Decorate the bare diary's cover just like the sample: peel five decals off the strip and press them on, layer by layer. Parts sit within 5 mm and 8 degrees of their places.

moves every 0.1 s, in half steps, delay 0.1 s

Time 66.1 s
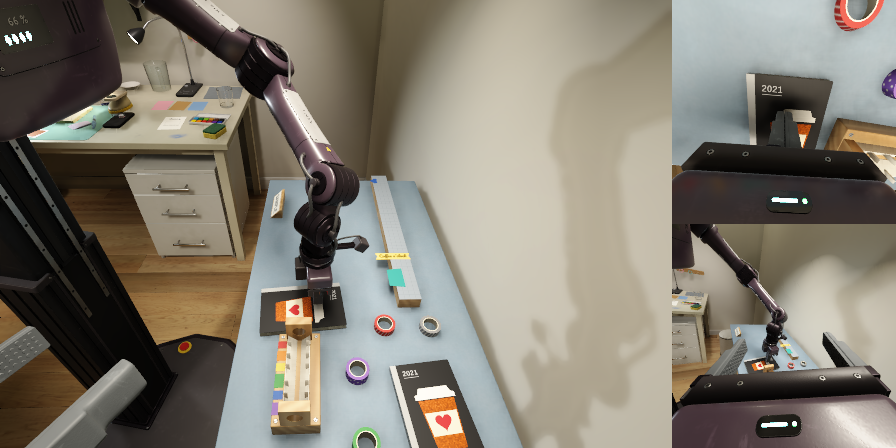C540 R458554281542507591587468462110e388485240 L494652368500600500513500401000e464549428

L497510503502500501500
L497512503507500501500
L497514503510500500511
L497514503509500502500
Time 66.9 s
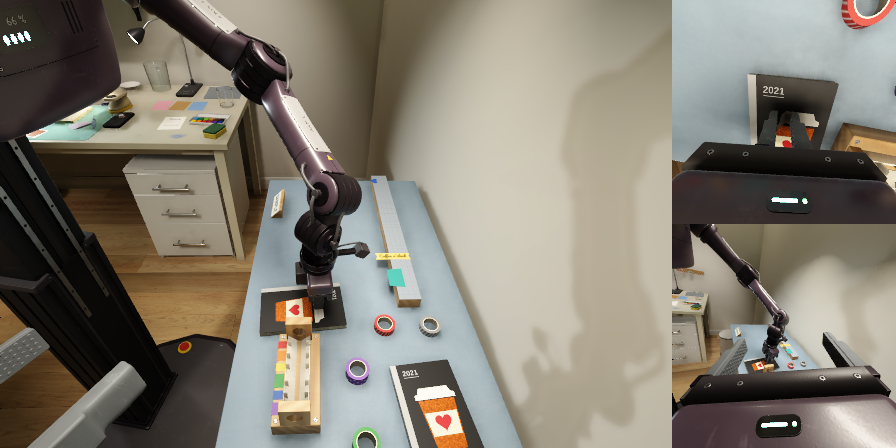C540 R458554281542507591587468462110e388485240 L493654369499600507513507401023e464549423

L495506509500500500508
L496506512
L497506507
L495506509
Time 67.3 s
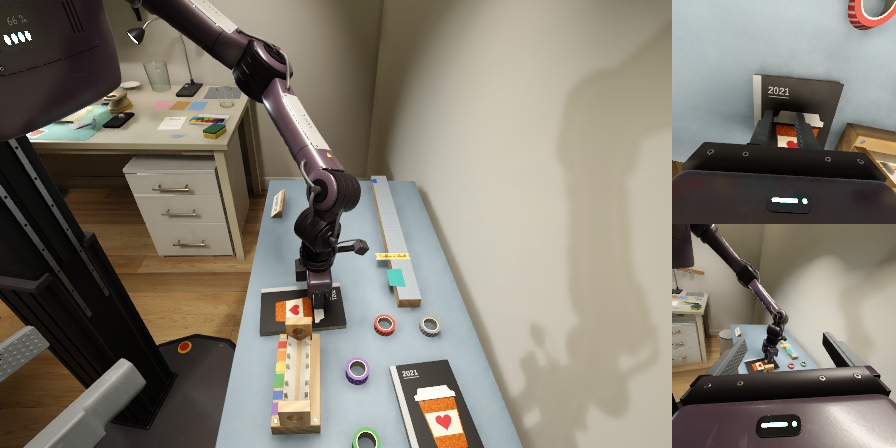C540 R458554281542507591587468462110e388485240 L493654370499600507513507401032e464549425

L497506510
hold
hold
L495496509502500501495
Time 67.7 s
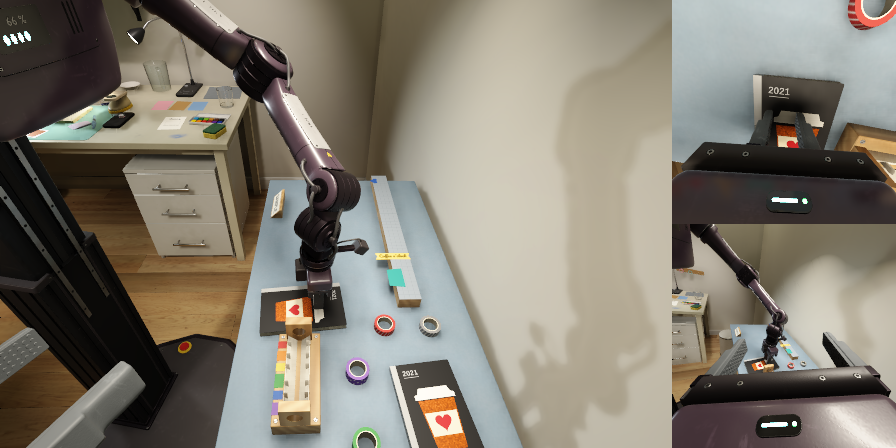C540 R458554280542507591587468462110e388485240 L493654370499600506513506401032e464549425

L497488507500500500500
L499488494496500499500
L501494483493500499500
L501498483491500498500
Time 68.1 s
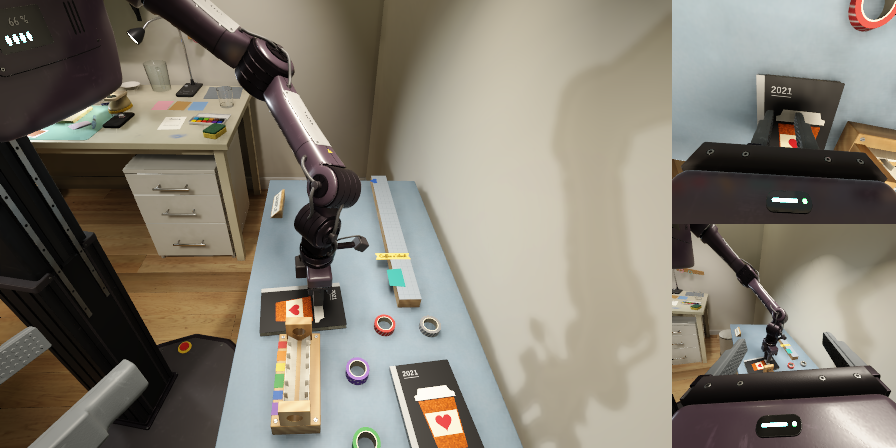C540 R458554281542507591587469462110e388485240 L493652370499600504513504401027e464549427

L500500487493500499500
L499508494496500499500
L500516500
L497522503
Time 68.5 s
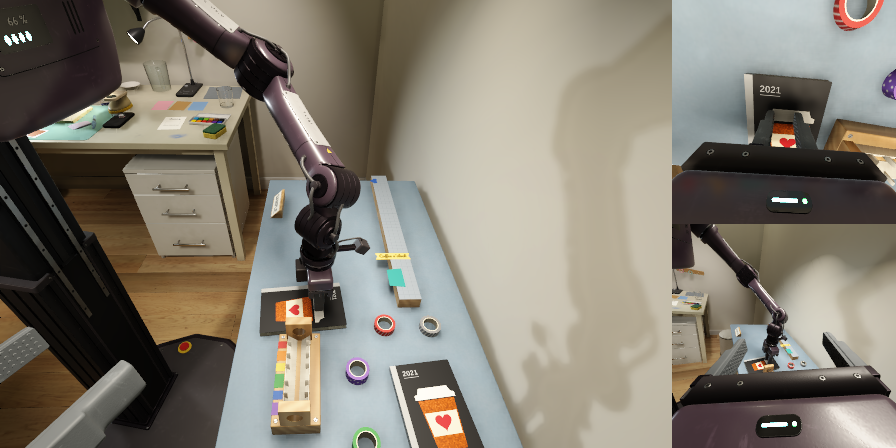C540 R458554280542507591587468462110e388485240 L494654367500600500513500401027e464550427

L499522502
L499524502
L497522503
L497508503
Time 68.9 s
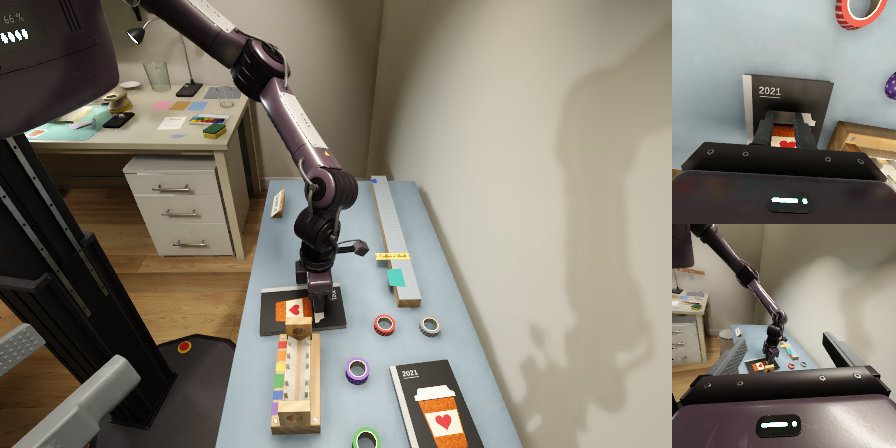C540 R457554281542507591587468462110e388486240 L494654367501600500513500401027e464549426

L498494499
L501488483
L502488468
L498498477
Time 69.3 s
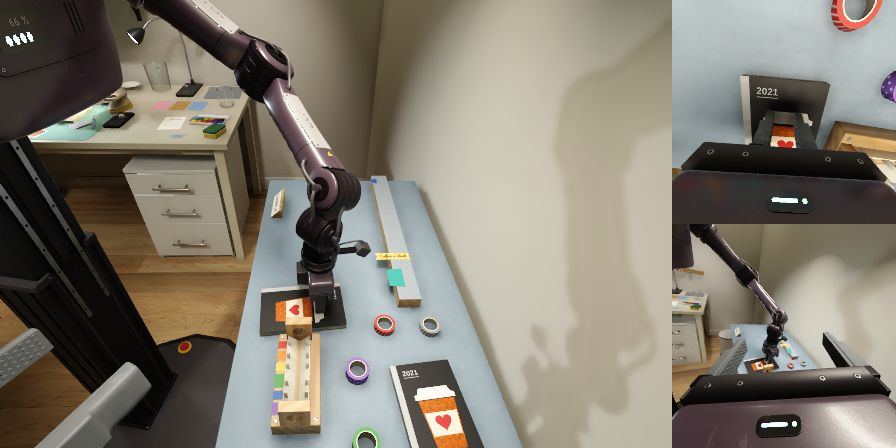C540 R459554280542507591587469462110e388485240 L495653364500600500513500401027e464549423

L495512493
L497520503
L499522504
L499524504
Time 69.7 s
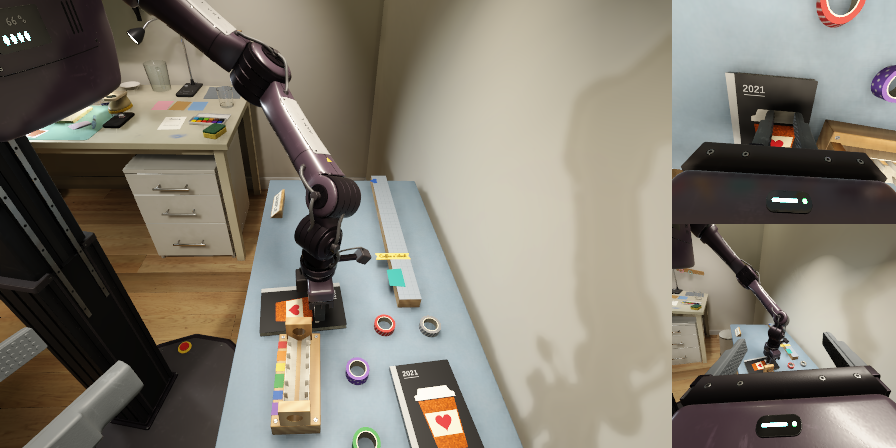C540 R457554281542507591587468462110e388485240 L494654362500600500513500401027e464549420

hold
hold
hold
L499504504
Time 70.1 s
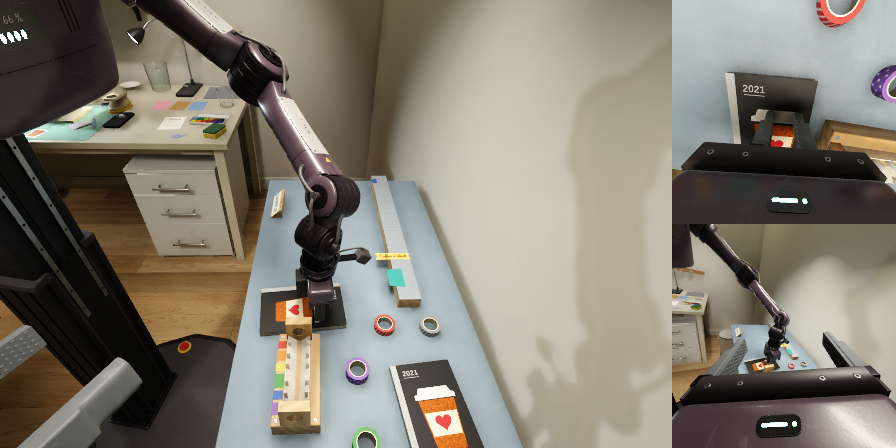C540 R457554281542507591587468462110e388486239 L494654362500600500513500401027e464549420

L499486504
L502464510497496497500
L502448517495490493500
L504452527492480488500
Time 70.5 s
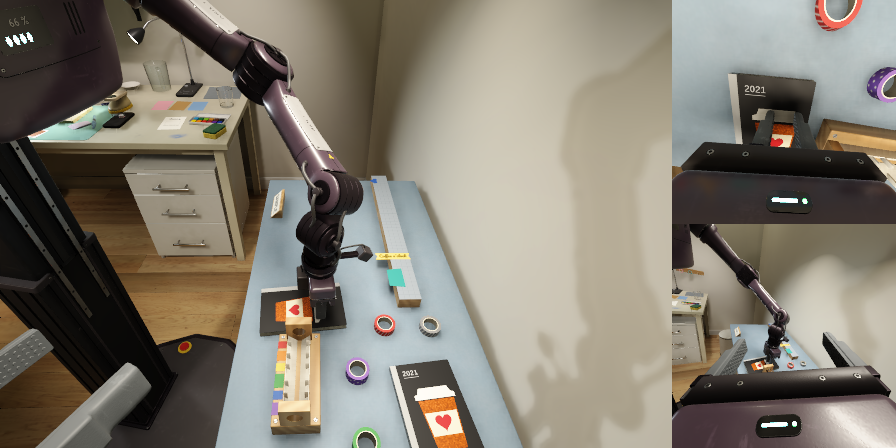C540 R459555280542507591587469462110e388485240 L495650363501600499515499401027e465548427

L509458533489472486500
L513462538486470486500
L515464535486470486500
L515466535487470484500
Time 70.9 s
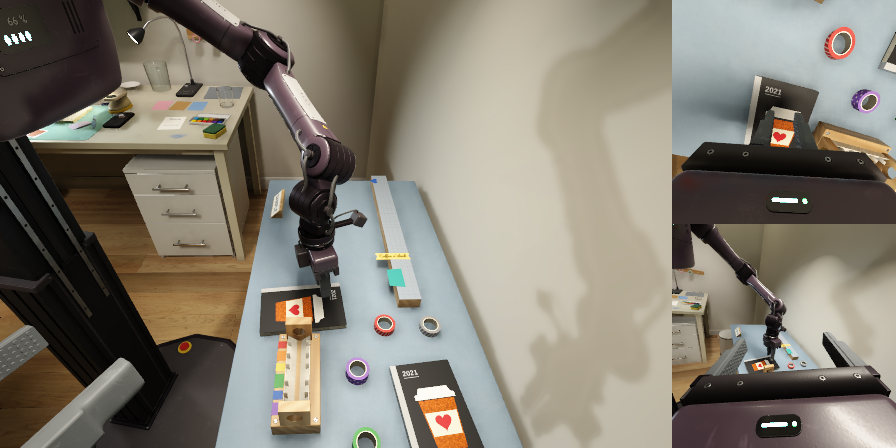C540 R458554281542507591587468462110e388485240 L497640370513599492534488407027e462547444

L516468534487470484500
L515472535487470484500
L518476532487470484503
L519482531489470486500
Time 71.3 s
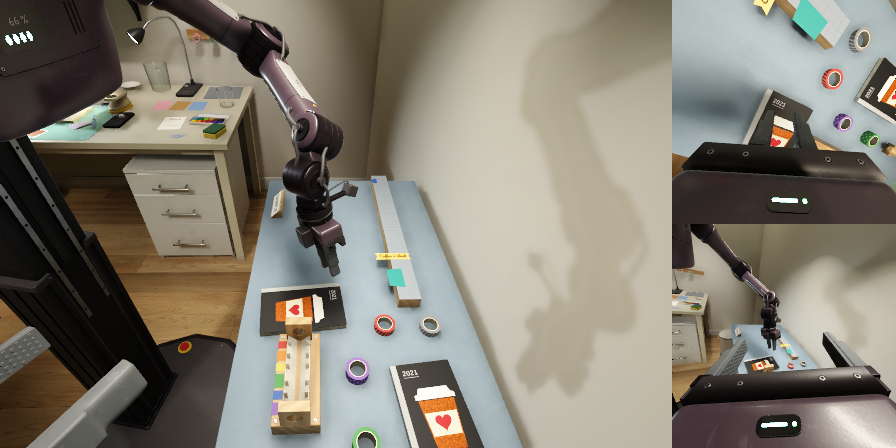C540 R458554281542507591587469462110e388485240 L501634377527595487553474419027e457545457

L522488530487470484500e485490534
L524494527487472484500e485492531
L525496526487472484500
L524498524487470484500
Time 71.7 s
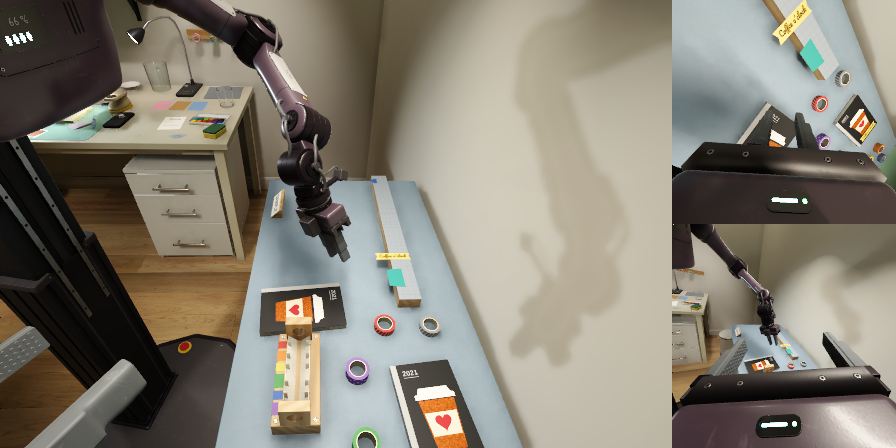C540 R458554281542507591587469462110e388485240 L507632383541590486565460435030e453544465

L523500526487470484500
L524500527487470484500
L524502527487470484500
L524506527487470484500
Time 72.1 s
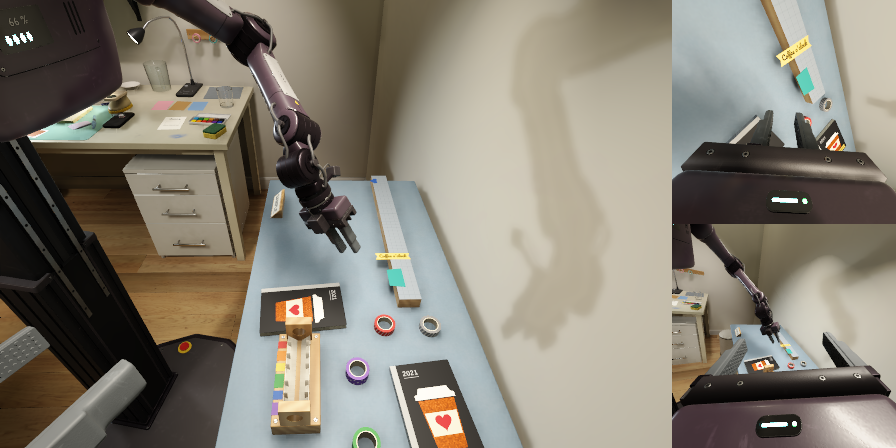C540 R458554281542507591587468462110e388485240 L512632388554583488573447456030e449545468

L526512529487470484500
L527520530487470484500
L527524530487470484500
L529530531487470484500
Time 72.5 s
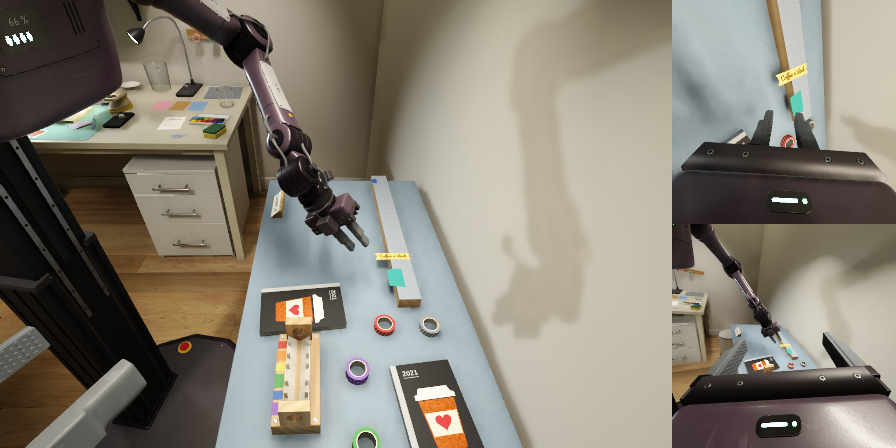C540 R458554281542507591587468462110e388485240 L518635394565576494573435479030e448547467

L527536530487472484500
L524534527489476486500
L518528522492482488500
L510514513495488493500
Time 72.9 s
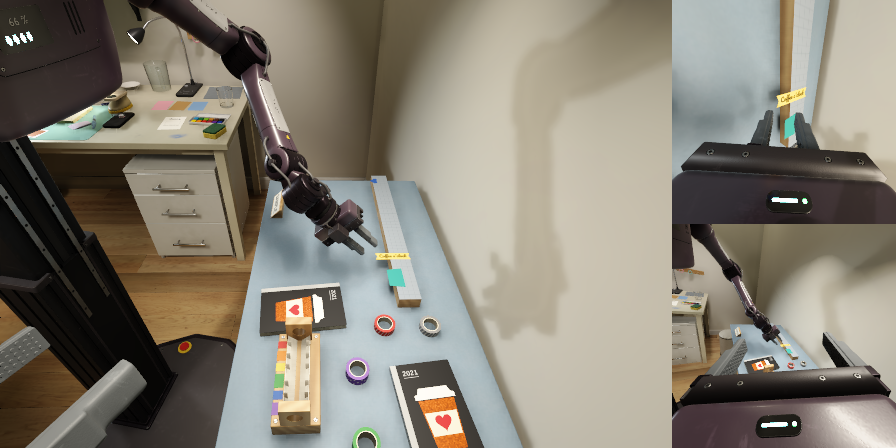C540 R458554281542507591587469462110e388485240 L524642400572569501569428498030e447551463

L503504505
hold
hold
hold
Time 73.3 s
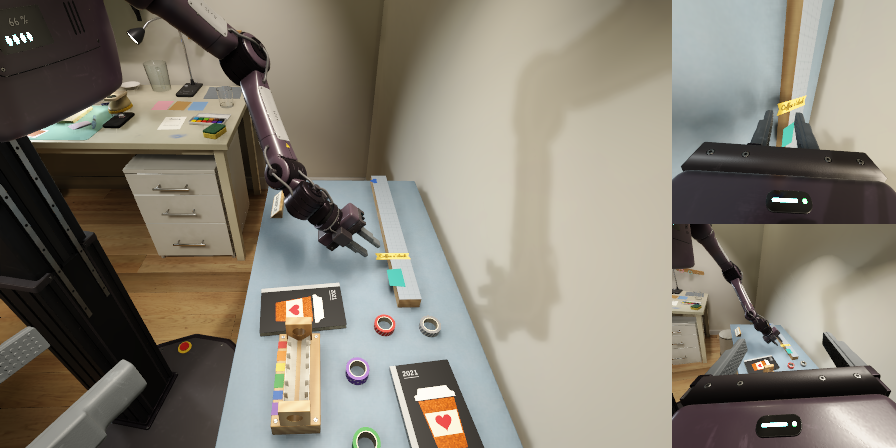C540 R458554281542507591587468462110e388485240 L526644401574567503567426503030e447553461

L504516501
L512532502
L516534503
L519528502
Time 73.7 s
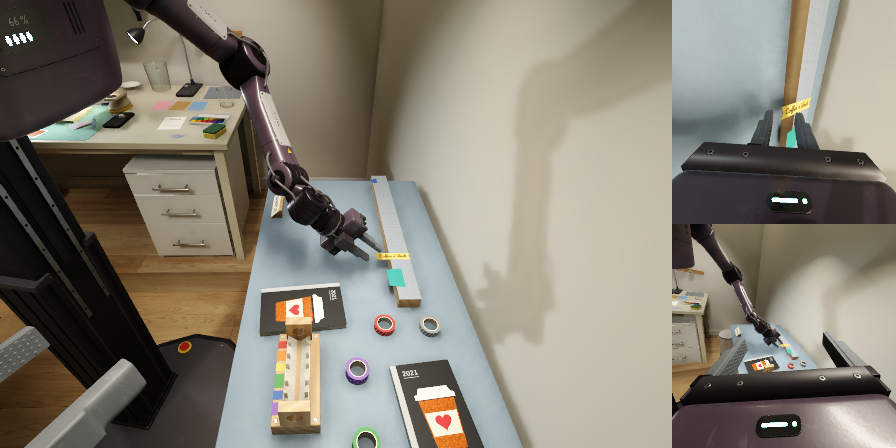C540 R458554281542507591587468462110e388485240 L528649401574567503567426503030e447555458

L522516502
L523504503
L522494505
L516490503
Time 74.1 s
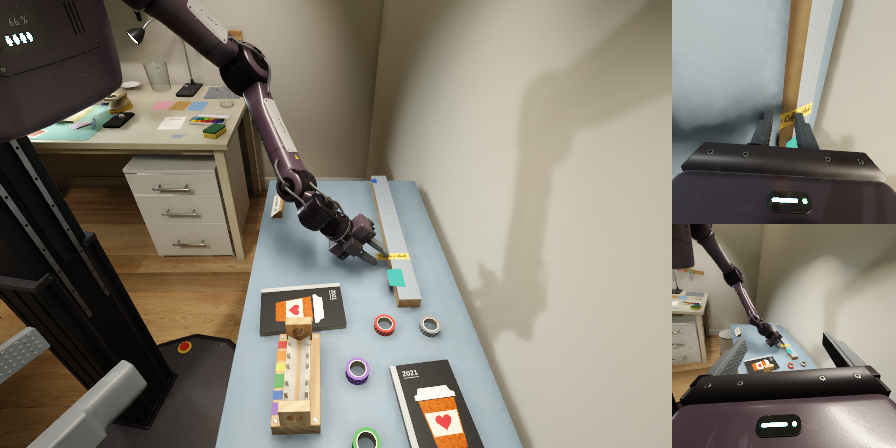C540 R458554281542507591587469462110e388485240 L533651402574567503567426503030e449556453

L509486502
L504482501
hold
hold
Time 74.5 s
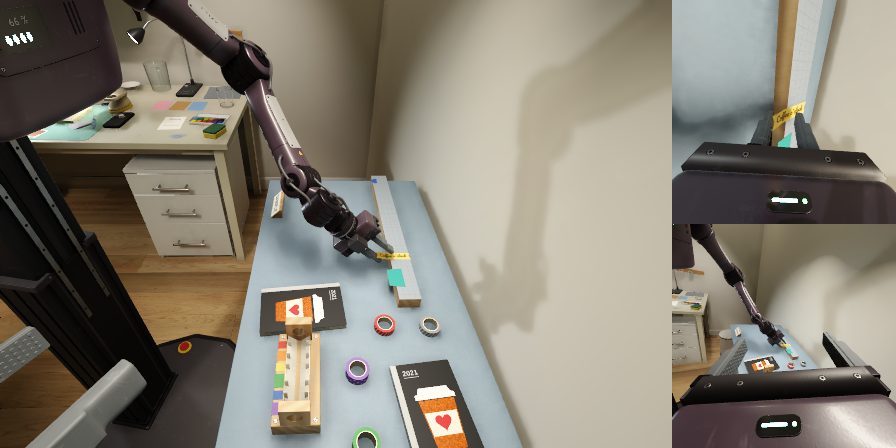C540 R458554281542507591587468462110e388485240 L535649402574567503567426503030e449555454

hold
L497498503500500500470
L497498503
hold
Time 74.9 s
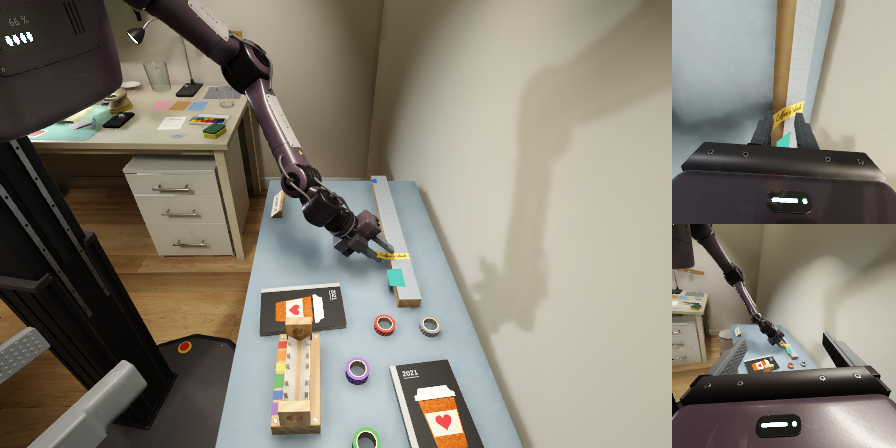C540 R458554281542507591587469462110e388485240 L535649401574567503567426503030e449555454

hold
hold
hold
hold
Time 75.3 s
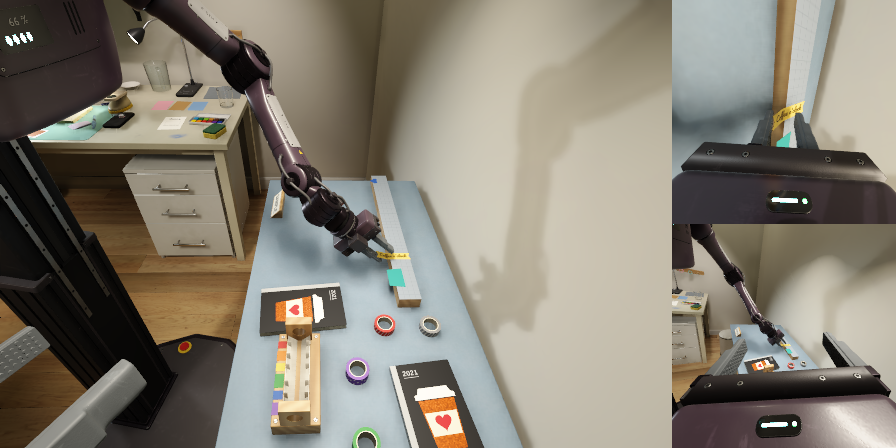C540 R458554281542507591587468462110e388485240 L535649401574567503567426503015e449555454

hold
hold
hold
L499498502
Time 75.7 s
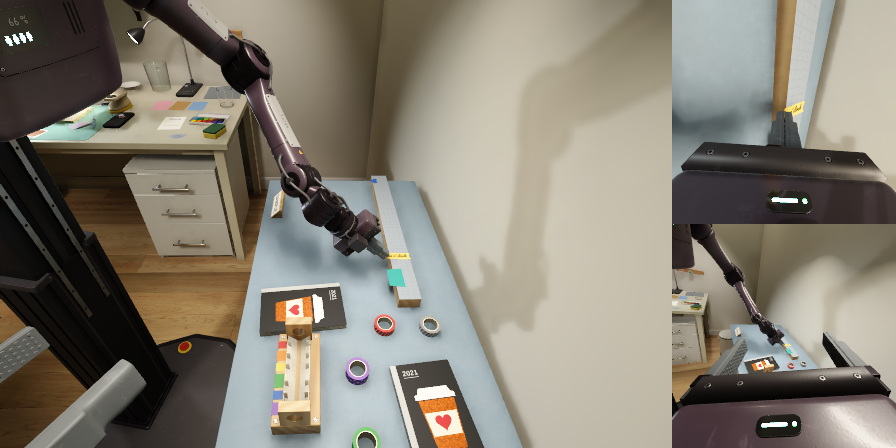C540 R458554281542507591587468462110e388485240 L535649401574567503567426503000e449555454

L503484503499500502500e509488505
L507470503499500504500
L510462503501500506500
L506462502499500507500
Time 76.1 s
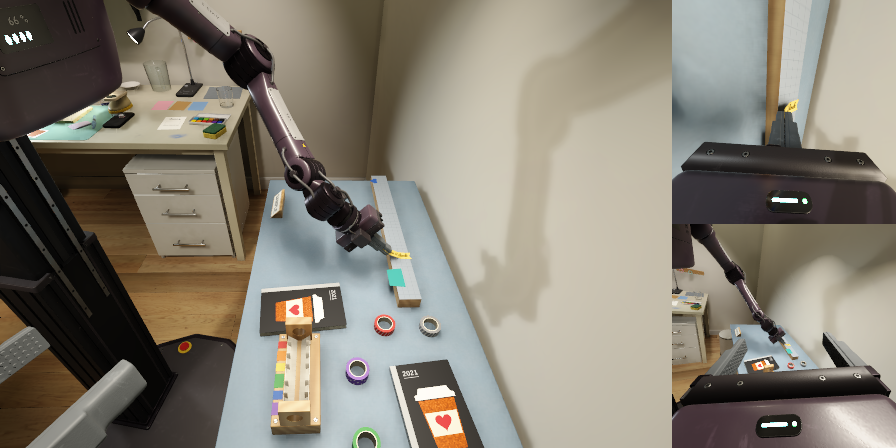C540 R458554281542507591587468462110e388485240 L536644402572569503569428503000e451552457

L499458502498502509500
L487454500500504513500
L470440499499508520500
L454428499500512526500
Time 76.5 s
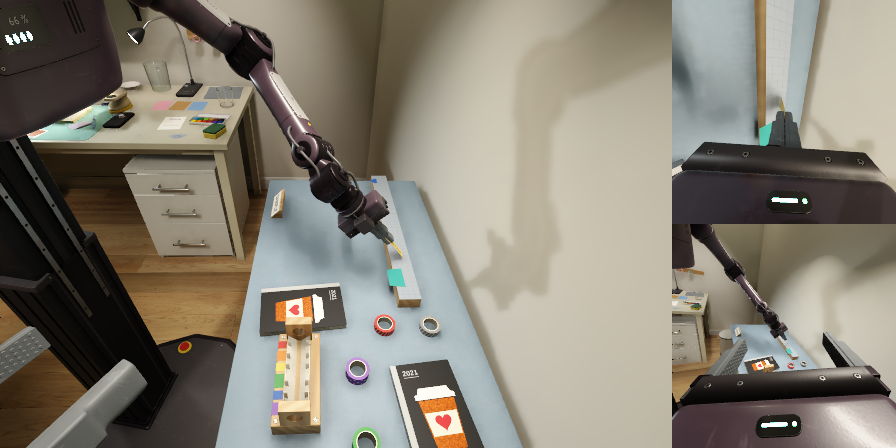C540 R458554281542507591587469462110e388485240 L535635401567575502575433501000e450549462

L448422501502514530500
L450424501500512528500
L459440503501510524500
L470460502502506517500
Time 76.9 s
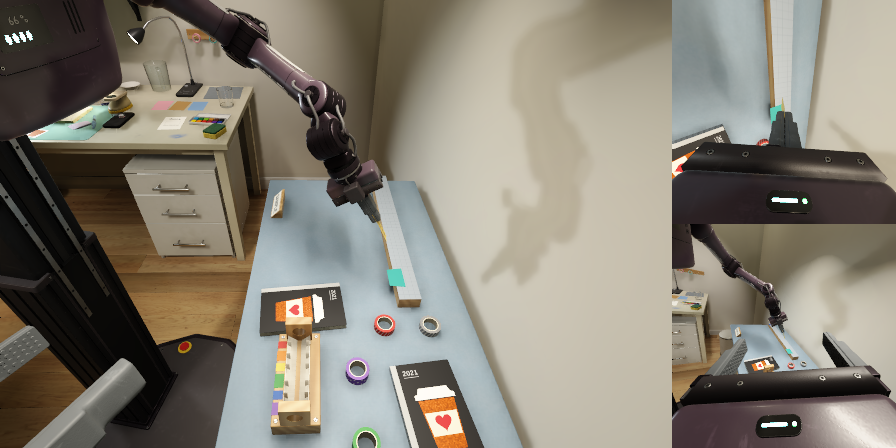C540 R458554281542507591587468462110e388485240 L524617401549587496587451492000e447545470

L484478500501502508500
hold
hold
hold
L483502489499512502500
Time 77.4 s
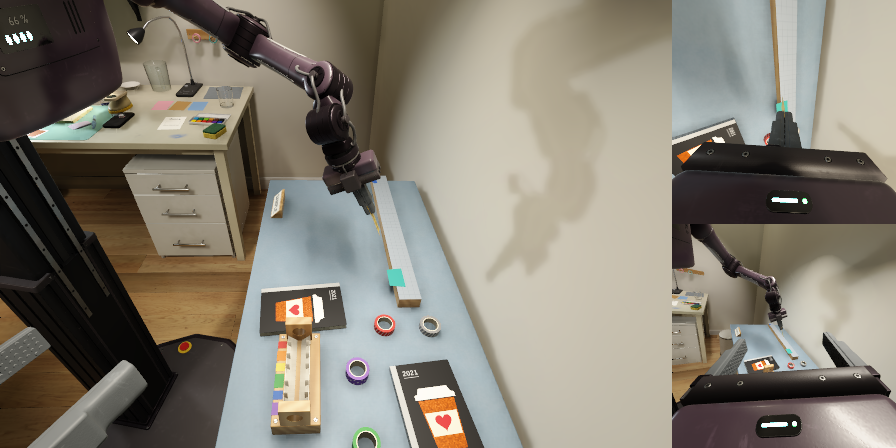C540 R458554281542507591587469462110e388485240 L522615401546589496589454491000e448545469

L468506476499524502500
L458508469500530500500e498492509
L454508465500534500500
L455506464500536500500
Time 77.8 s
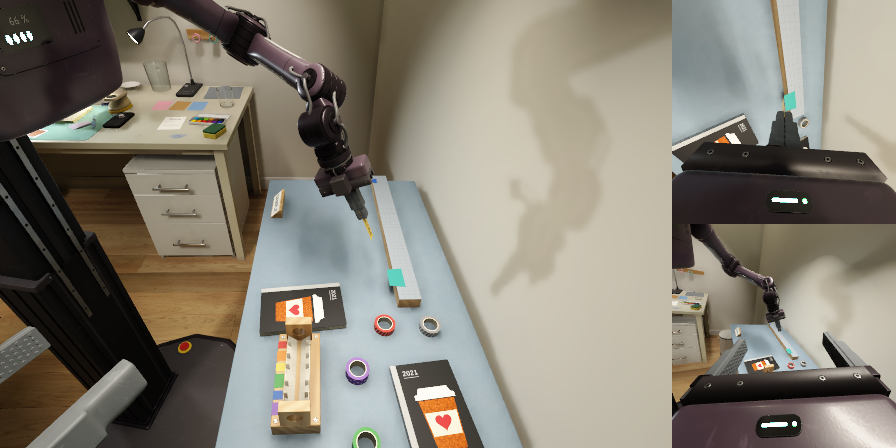C540 R458554281542507591587468462110e388485240 L515616395544589488586455476000e447543471

L452508464502534501500
L452508464500534500500
L454508465499536502500
L454508465499536502500
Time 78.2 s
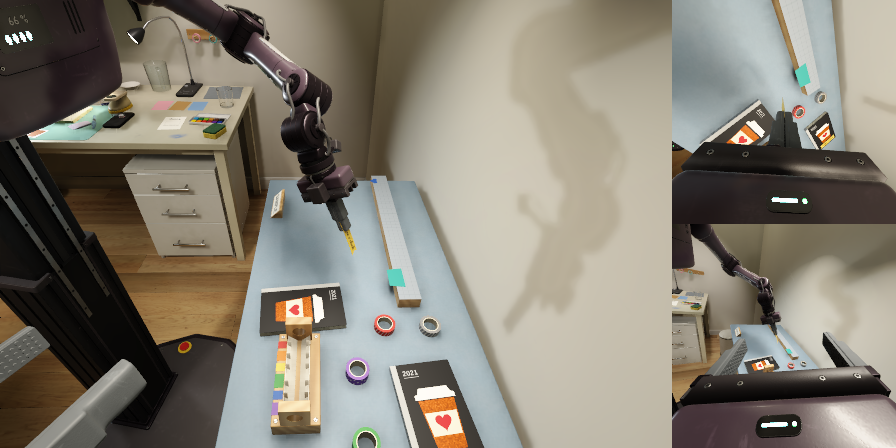C540 R458554281542507591587468462110e388485240 L506618388539589479578455456000e446543472

L454508465500534500500
L452508464500534500500
L452506464500534500500
L451508465502536501500
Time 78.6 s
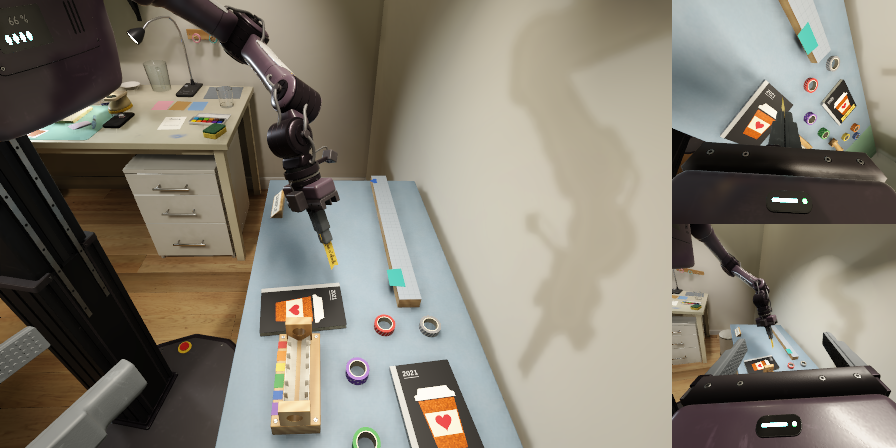C540 R458554281542507591587468462110e388485240 L495620378531590468562456435000e446544471

L451510465500536503500
L451512465499534502500
L448518463500534500500
L445524460500534500500
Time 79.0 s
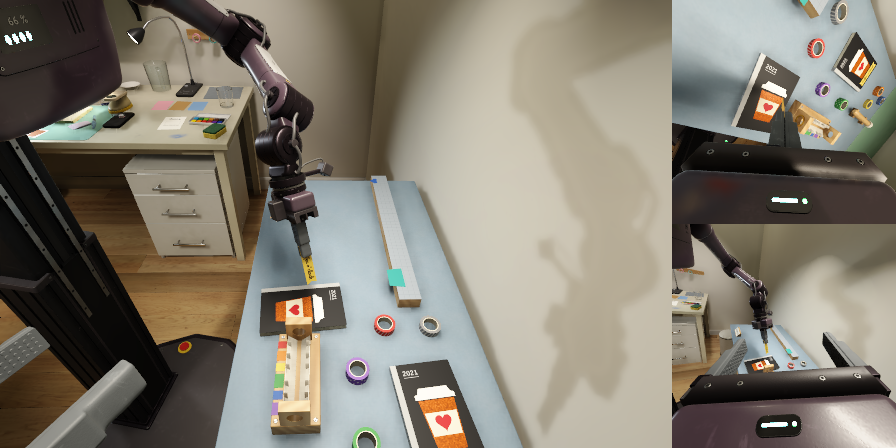C540 R458554281542507591587468462110e388485240 L485623370520590462542457420000e447547468

L446530459500534500500
L445538460502534501500
L446540462500530500500
L458534469499522502500
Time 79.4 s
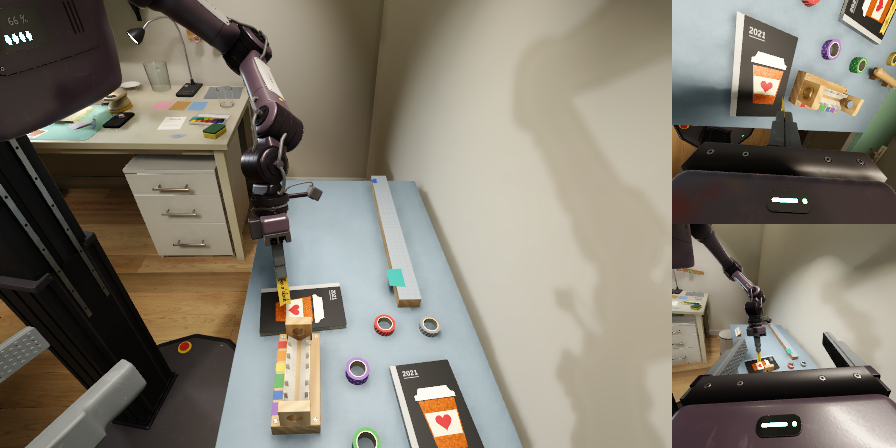C540 R458554281542507591587468462110e388485240 L474629362511591459523458412000e448550463

L472524480499516502500
L483512492
L493504499500502500500
hold
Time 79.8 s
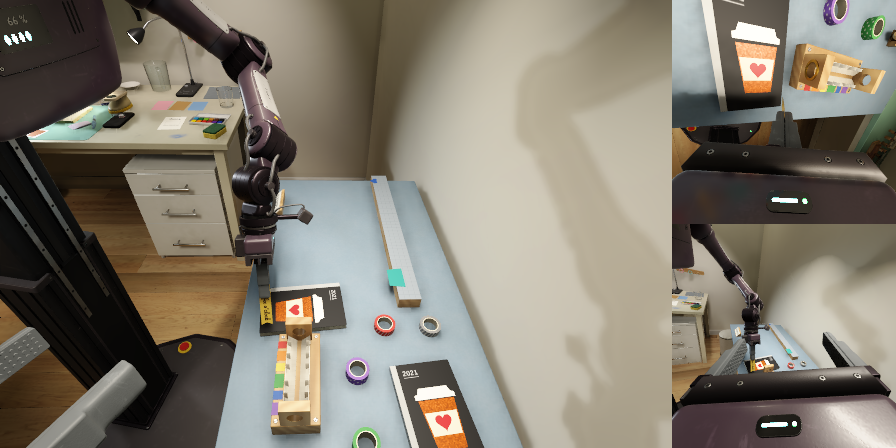C540 R458554281542507591587468462110e388485240 L468635356505590458512457410000e449553459

hold
hold
hold
L500514500501500498500
L499528502
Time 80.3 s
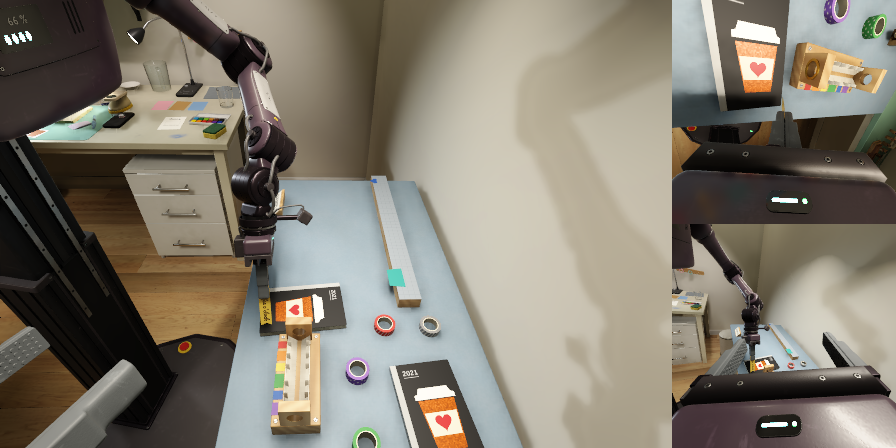C540 R458554281542507591587468462110e388485240 L468636356505591458512458410000e449553458

L496528512
L495522522503500500500
L495522529514500501500
L496524527526500503500
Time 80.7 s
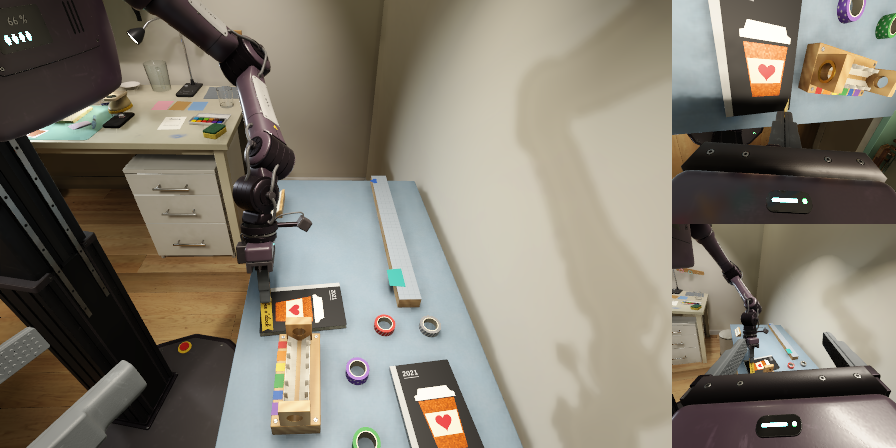C540 R458554281542507591587468462110e388485240 L467642360505593463512463408000e448554457

L497524523530500504500
L498524519533500504500
L497524513532500502500
L497524510529500503500
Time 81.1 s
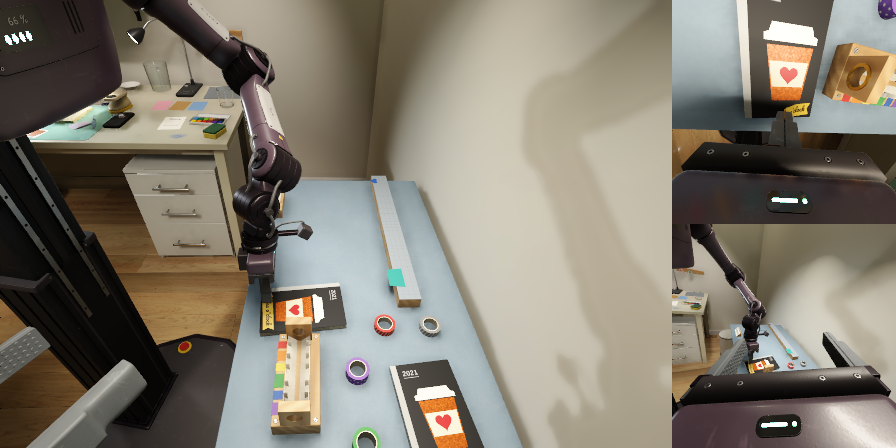C540 R458554280542507591587469462110e388485240 L467648364502599485513485402000e452557446

L497522510523500503500
L498518506519500502500
L498512506512500502500
hold
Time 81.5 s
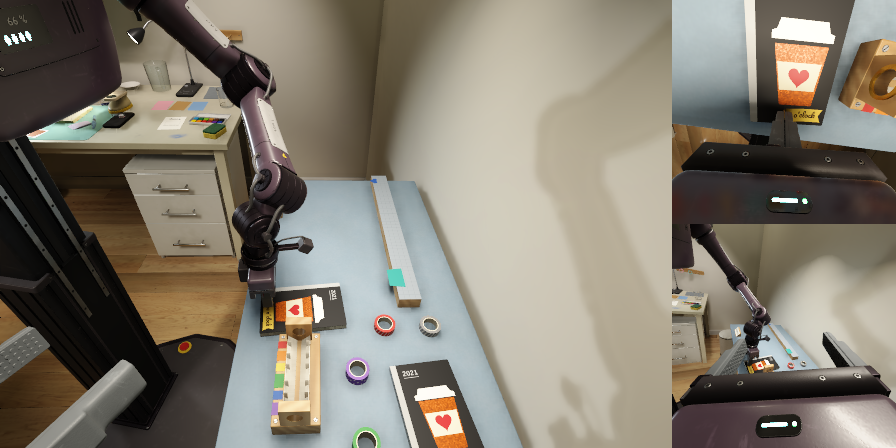C540 R458554281542507591587468462110e388485240 L467652365500600500513500401000e454559436

hold
hold
L499502502
L499504502500500500510
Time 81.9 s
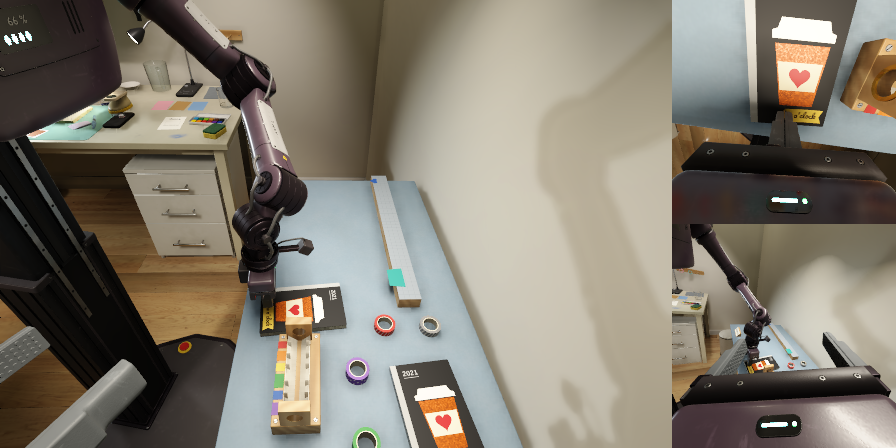C540 R458554281542507591587468462110e388485240 L467652365500600500513500401000e454559436

L499506502500500500507
L499506502
L499508502506500499500
L497512503512500502511
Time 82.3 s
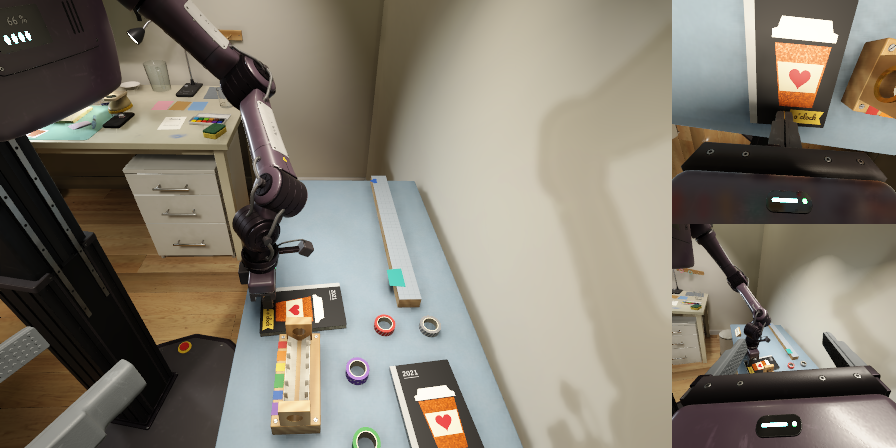C540 R458554281542507591587468462110e388485240 L467653365500600502513502401010e454559435

L497512503509500502500
L498512506506500502513
L497510510504500501500
L497508513502500501519
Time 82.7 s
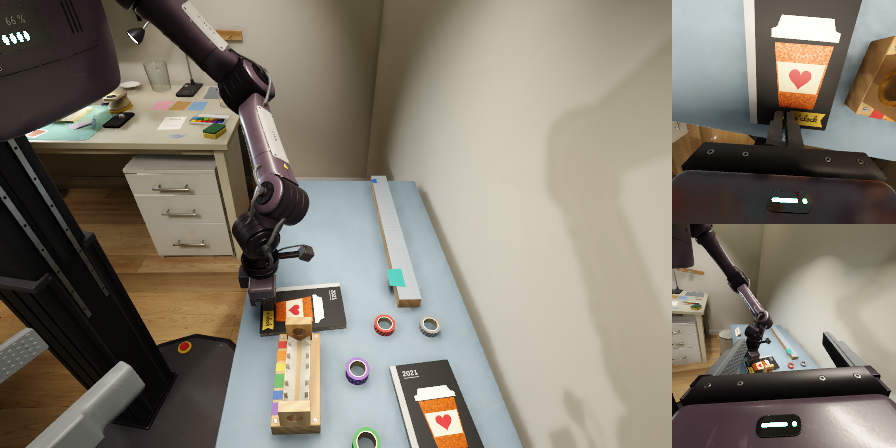C540 R458554280542507591587469462110e388485240 L467654365499600507513507401013e454559431

L497506510
L498506506500498500507
L498506509
L498506506500500500507
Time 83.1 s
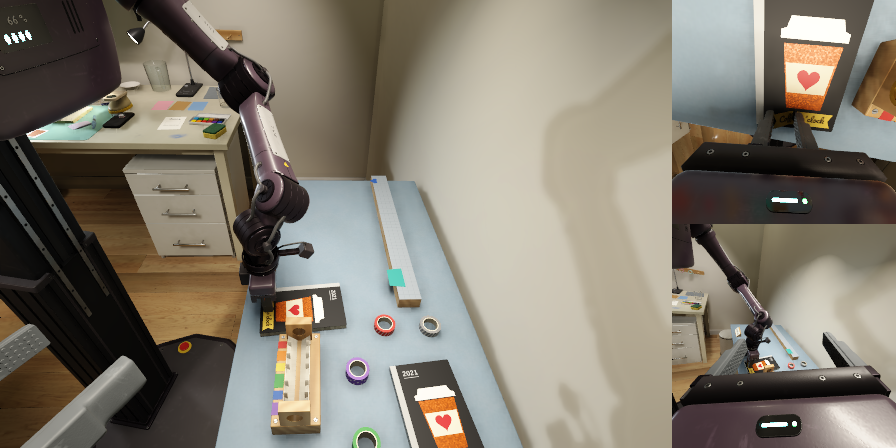C540 R458554281542507591587468462110e388485240 L466654367499600507513507401029e454559432

L498506509
L498506506
L497506507
hold
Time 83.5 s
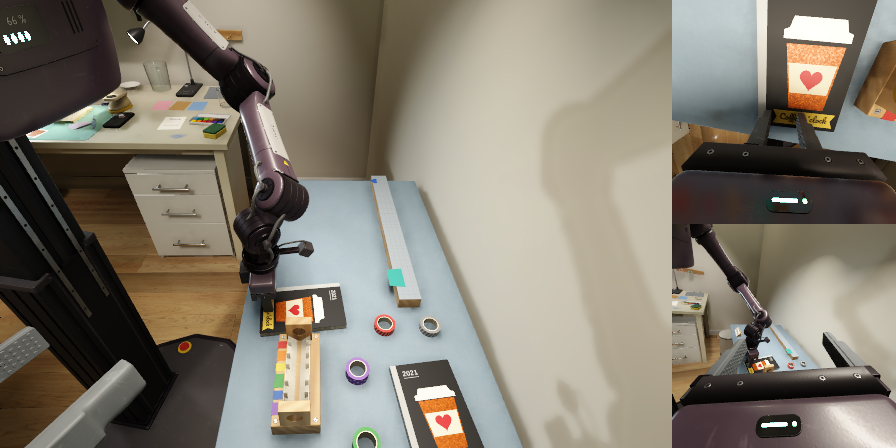C540 R458554281542507591587468462110e388485240 L466654368499600506513506401036e454559434

L497506507
hold
hold
L498496506503500500496
L499486504500500500500
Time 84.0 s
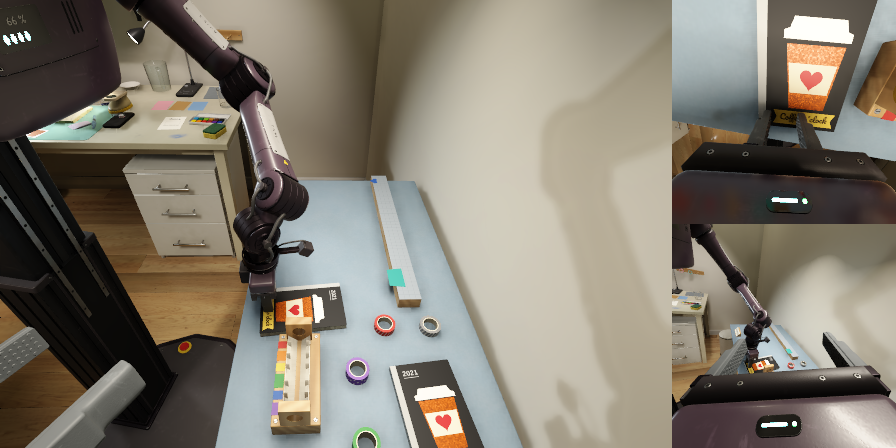C540 R458554280542507591587468462110e388485240 L466654368499600507513507401036e454559434

L501488493496500499500
L501496483491500498500
L499498479491502498500
L500500484493502499500
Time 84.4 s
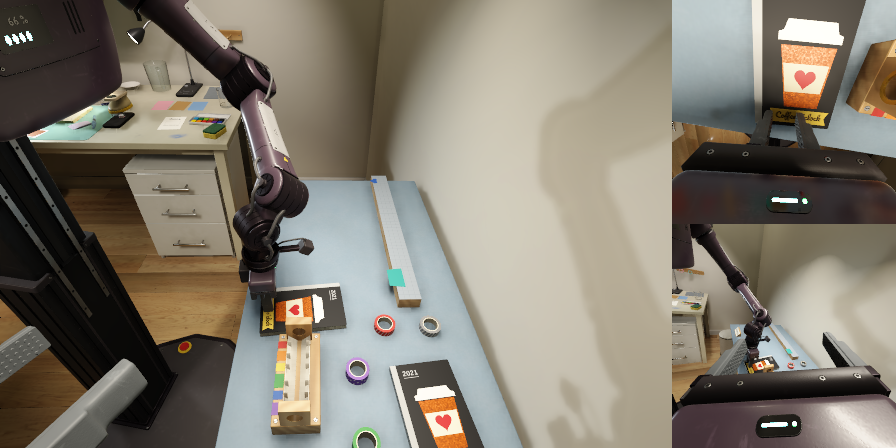C540 R458554281542507591587468462110e388485240 L467652366500600502512502401032e454559435

L500508490
L500516500
L499522502
L499522504
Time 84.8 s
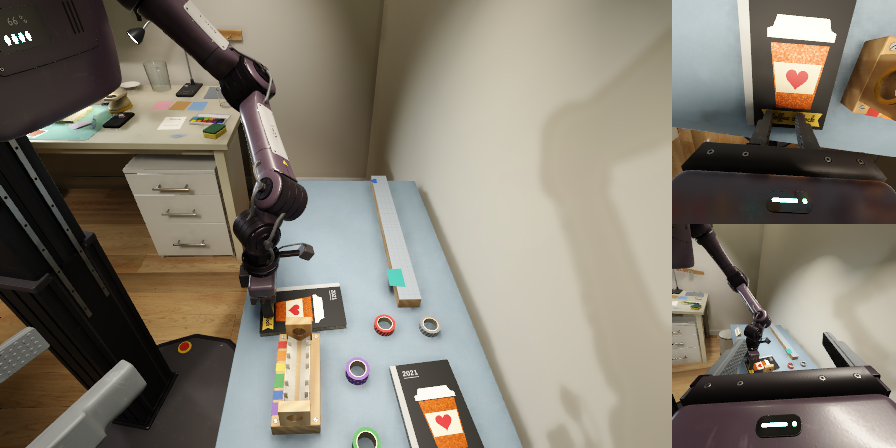C540 R458554281542507591587468462110e388485240 L467654364500600500512500401032e453559434

L499524504
L499520504
L499506504
L499492502
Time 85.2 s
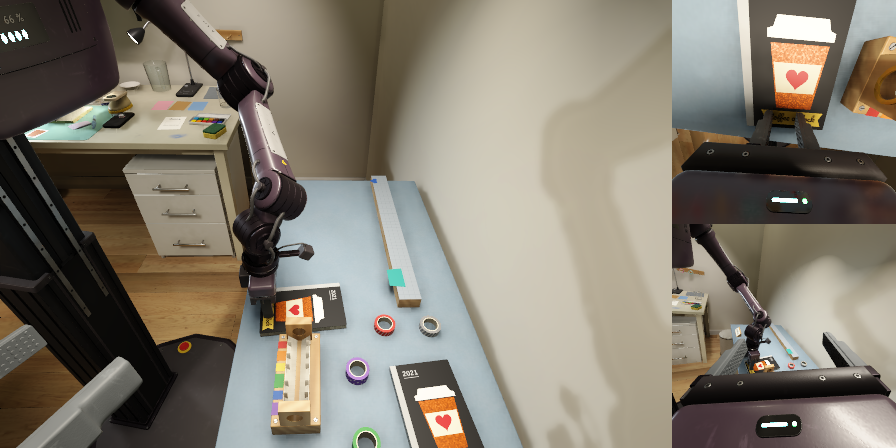C540 R458554281542507591587469462110e388486239 L467654364500600500512500401032e454559434

L501488480
L502488463
L500500472
L499512492
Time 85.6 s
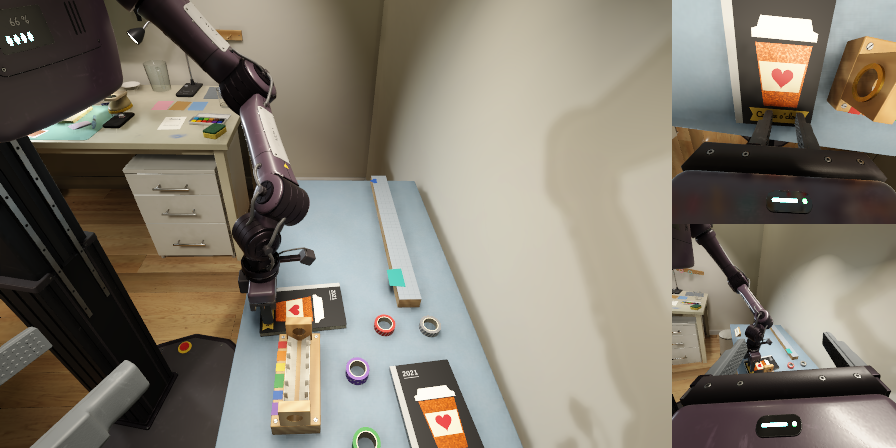C540 R458554280542507591587469462110e388485240 L468653358500600500512500401032e454559430

L499520502
L499522504
L499524504
hold
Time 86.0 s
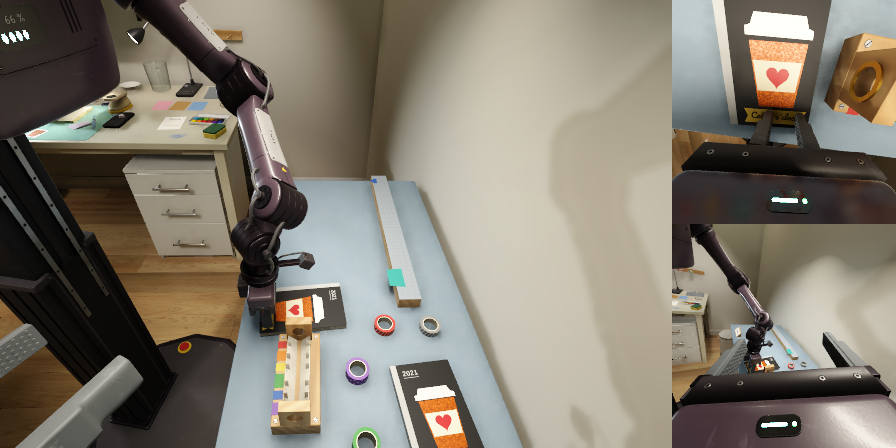C540 R457554281542507591587468462110e388485240 L468654358501600500512500401032e454559428

hold
hold
L499504504
L499484504
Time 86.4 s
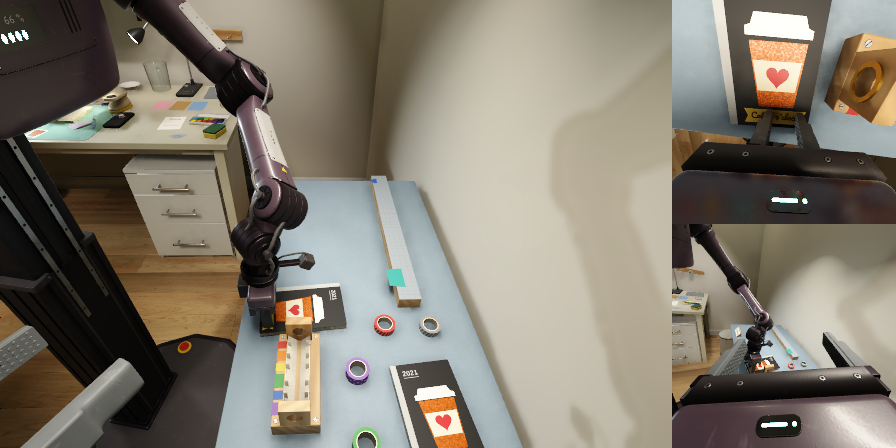C540 R458554281542507591587469462110e388486239 L468654358500600500512500401032e454560428

L501460508496500499500
L501440514491500498540
L503430528483498496540
L507420536474498497540
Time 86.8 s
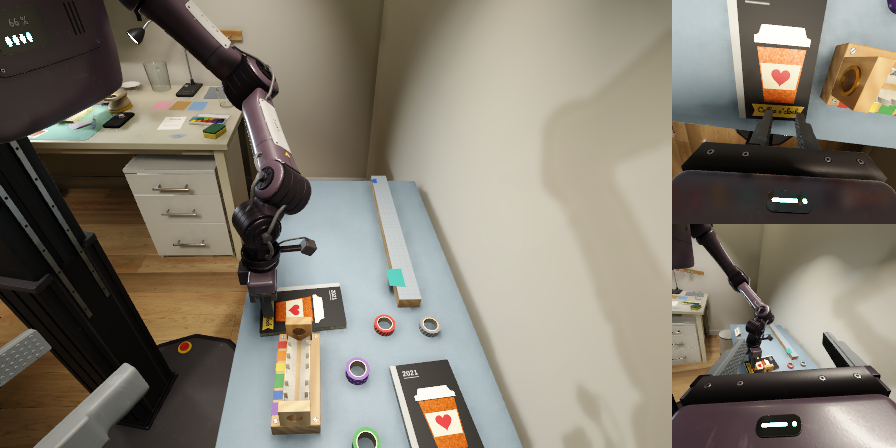C540 R458554280542507591587469462110e388485240 L469643360502600493513493401032e455557438

L510416542471500497540
L513414541470500496540
L513416538470500496540
L510420536471500497540
